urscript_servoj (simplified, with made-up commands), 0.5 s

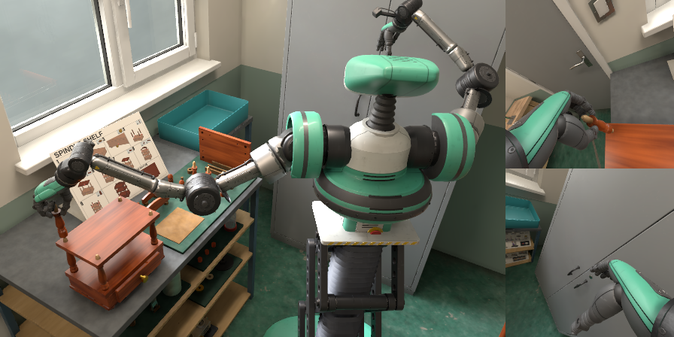R joints 113 37 -74 79 -103 94 -140, 555 -168 571, 0 0 -100, 100 0 0, 96, tips 15 -12 123, 21 106 124, 4 106 125, -13 107 122, -28 104 102. L joints -23 57 111 62 13 -85 -8, -69 879 324, 0 1 -100, -4 -100 -1, 17, tips 16 -34 122, 24 -67 125, 4 -64 123, -10 -40 66, -21 -39 60. Torso joints 365. Base. Camera -993 400 1112, 82 -5 -57, -4 -100 3
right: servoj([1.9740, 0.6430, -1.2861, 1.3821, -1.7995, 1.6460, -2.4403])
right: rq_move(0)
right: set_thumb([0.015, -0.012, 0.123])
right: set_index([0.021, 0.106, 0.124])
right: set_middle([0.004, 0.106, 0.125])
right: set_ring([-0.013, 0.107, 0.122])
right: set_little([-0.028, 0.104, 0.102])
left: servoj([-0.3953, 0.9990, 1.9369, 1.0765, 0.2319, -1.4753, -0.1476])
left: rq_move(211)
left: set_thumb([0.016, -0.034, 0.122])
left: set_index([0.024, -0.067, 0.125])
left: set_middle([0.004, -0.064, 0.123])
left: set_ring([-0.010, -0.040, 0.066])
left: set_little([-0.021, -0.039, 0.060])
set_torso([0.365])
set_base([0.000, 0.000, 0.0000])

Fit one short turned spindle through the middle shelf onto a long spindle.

left: servoj([-0.3706, 0.9623, 1.9200, 1.1007, 0.2409, -1.4538, -0.1488])
left: rq_move(250)
left: set_thumb([0.017, -0.042, 0.120])
left: set_index([0.023, -0.062, 0.123])
left: set_middle([0.004, -0.062, 0.122])
set_base([0.000, 0.000, 0.0002])
